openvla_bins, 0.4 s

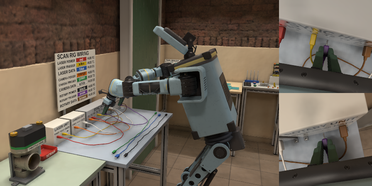R -156 86 2149, -40 84 36, 37 -21 90, 12. L -252 140 1911, -40 85 35, 36 -20 91, 12. Base. Camera 1454, 1 -97 -23

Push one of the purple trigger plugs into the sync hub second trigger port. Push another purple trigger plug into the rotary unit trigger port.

121 127 130 128 128 128 0 122 128 131 128 128 128 0 128 128 128
